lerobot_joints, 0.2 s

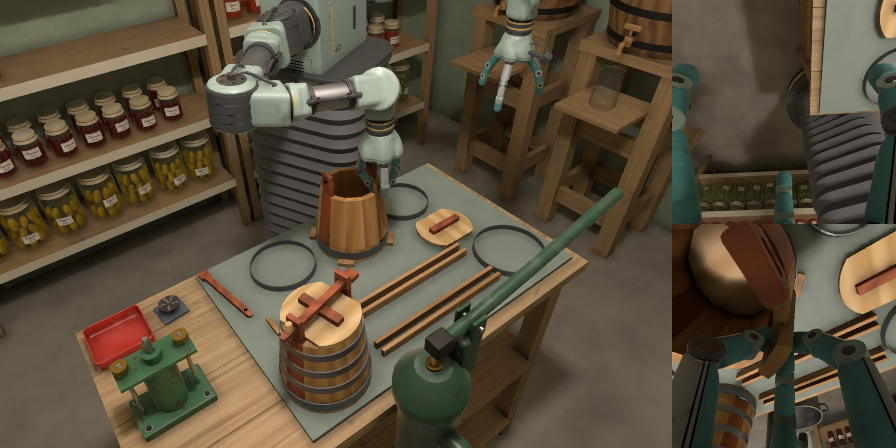R joints 97 74 -101 125 -123 101 -166, 378 -365 186, 3 1 -100, 100 8 3, 9, tips 0 -17 146, 8 6 144, -9 6 144. L joints 97 13 -86 79 -125 119 -64, 544 27 276, 0 0 -100, 0 -100 0, 142, tips 0 82 147, 71 -41 147, -71 -41 147. Torso joints 410. Base. Camera 742 -1198 856, -38 66 -65, 88 47 -4
{"right_j1.pos": 97.5, "right_j2.pos": 74.3, "right_j3.pos": -101.0, "right_j4.pos": 124.9, "right_j5.pos": -123.1, "right_j6.pos": 101.4, "right_j7.pos": -165.7, "right_grip.pos": 6, "right_thumb_x.pos": 0.0, "right_thumb_y.pos": -17.3, "right_thumb_z.pos": 146.1, "right_index_x.pos": 7.9, "right_index_y.pos": 6.1, "right_index_z.pos": 144.1, "right_middle_x.pos": -8.7, "right_middle_y.pos": 5.9, "right_middle_z.pos": 144.1, "left_j1.pos": 97.0, "left_j2.pos": 12.9, "left_j3.pos": -86.3, "left_j4.pos": 78.5, "left_j5.pos": -124.6, "left_j6.pos": 118.8, "left_j7.pos": -63.9, "left_grip.pos": 100, "left_thumb_x.pos": 0.0, "left_thumb_y.pos": 82.0, "left_thumb_z.pos": 146.6, "left_index_x.pos": 71.1, "left_index_y.pos": -41.0, "left_index_z.pos": 146.5, "left_middle_x.pos": -71.1, "left_middle_y.pos": -41.0, "left_middle_z.pos": 146.5, "t1.pos": 409.9, "forward.pos": 0.0, "left.pos": 0.0, "turn_left.pos": 0.0}

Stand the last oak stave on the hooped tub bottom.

{"right_j1.pos": 96.1, "right_j2.pos": 74.1, "right_j3.pos": -101.7, "right_j4.pos": 124.9, "right_j5.pos": -123.8, "right_j6.pos": 100.3, "right_j7.pos": -165.0, "right_grip.pos": 0, "right_thumb_x.pos": 0.0, "right_thumb_y.pos": -3.3, "right_thumb_z.pos": 139.1, "right_index_x.pos": 8.6, "right_index_y.pos": -3.5, "right_index_z.pos": 141.8, "right_middle_x.pos": -9.4, "right_middle_y.pos": -3.9, "right_middle_z.pos": 141.8, "left_j1.pos": 97.0, "left_j2.pos": 12.9, "left_j3.pos": -86.3, "left_j4.pos": 78.5, "left_j5.pos": -124.6, "left_j6.pos": 118.8, "left_j7.pos": -63.9, "left_grip.pos": 100, "left_thumb_x.pos": 0.0, "left_thumb_y.pos": 82.0, "left_thumb_z.pos": 146.6, "left_index_x.pos": 71.1, "left_index_y.pos": -41.0, "left_index_z.pos": 146.5, "left_middle_x.pos": -71.1, "left_middle_y.pos": -41.0, "left_middle_z.pos": 146.5, "t1.pos": 409.9, "forward.pos": 0.0, "left.pos": 0.0, "turn_left.pos": 0.0}
